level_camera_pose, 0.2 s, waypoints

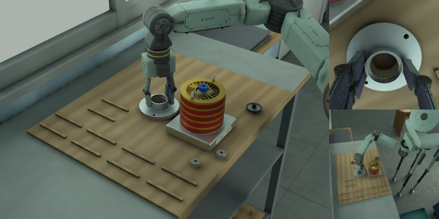R -20 733 1066, 0 100 0, -93 0 -37, 53. Base. Camera 780, 0 59 81, 100 1 0
R495683516500600500407500463053 B500500500

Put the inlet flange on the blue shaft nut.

R496675516500600500406500466042
